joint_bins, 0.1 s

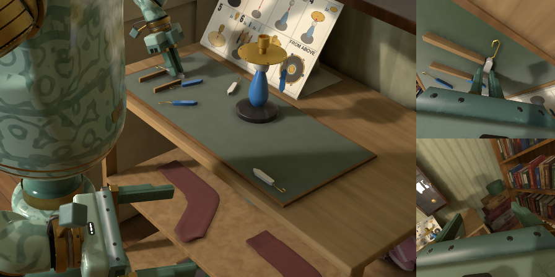R joints -52 46 41 125 -40 32 -86, 359 -391 1085, 87 49 -7, 46 -85 -25, 110. L joints -24 85 -64 72 -120 -42 -151, 106 611 755, 41 -16 -90, 38 93 1, 13. Torso joints 389. Base. Camera 513 -1008 1656, -15 81 -56, 98 21 4

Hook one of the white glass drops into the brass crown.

128 128 128 128 128 128 128 255 126 132 128 133 133 128 124 1 128 128 128 128
